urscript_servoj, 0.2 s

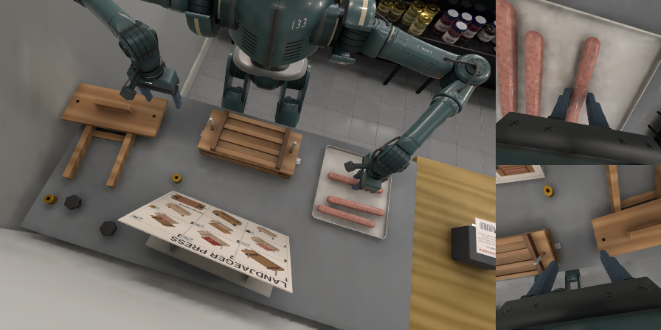R joints 138 65 -121 125 -67 91 57, 343 -270 202, -1 0 -100, -5 -100 0, 78. L joints 102 75 -116 110 -92 75 -60, 397 374 27, 0 -1 -100, -100 9 0, 30. Torso joints 374. Base. Camera 729 18 835, -36 -2 -93, -20 98 6
servoj([2.4054, 1.1417, -2.1132, 2.1805, -1.1661, 1.5842, 0.9955]) # right
rq_move(75) # right
servoj([1.7764, 1.3094, -2.0185, 1.9201, -1.5990, 1.3149, -1.0551]) # left
rq_move(185) # left
set_torso([0.374])
set_base([0.000, 0.000, 0.0000])

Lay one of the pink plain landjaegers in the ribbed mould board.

rq_move(192) # left
